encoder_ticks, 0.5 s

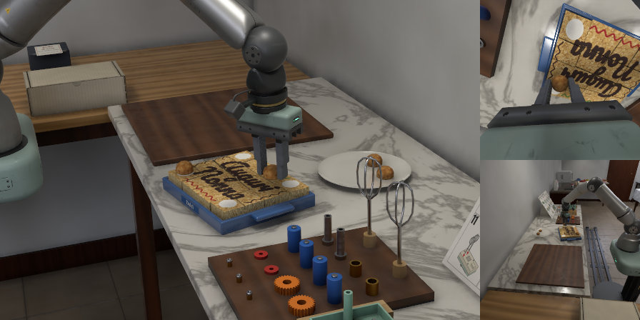R joints 21 45 -24 84 23 55 -88, 531 -346 880, 4 3 -100, -59 81 0, 33. Torso joints 487. Base. Camera 112 -1574 1441, 26 89 -38, 95 -30 -5
2286,2563,1780,3004,2315,2670,1045,33,487,0,0,2048

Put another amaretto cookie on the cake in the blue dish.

2364,2490,1796,3150,2297,2602,884,32,488,0,0,2048
